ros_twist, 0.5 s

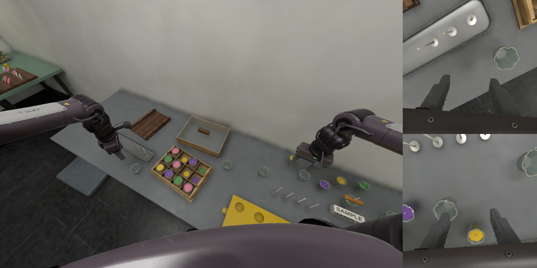R 350 -497 969, 0 0 -100, 64 77 0, 58. L 545 309 970, 0 0 -100, -95 -31 0, 58. Base. Head -9 52. Camera 130 -15 1567, 61 -9 -79, -15 -99 0

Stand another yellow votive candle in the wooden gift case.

right_twist: {linear: {x: 0.000, y: 0.001, z: 0.000}, angular: {x: 0.00, y: 0.00, z: 0.00}}
right_gripper: {position: 0.058}
left_twist: {linear: {x: 0.000, y: 0.001, z: 0.000}, angular: {x: 0.00, y: 0.00, z: 0.00}}
left_gripper: {position: 0.058}
cmd_vel: {linear: {x: -0.006, y: -0.086}, angular: {z: 0.122}}
head: {pan: 0.00, tilt: 0.00}
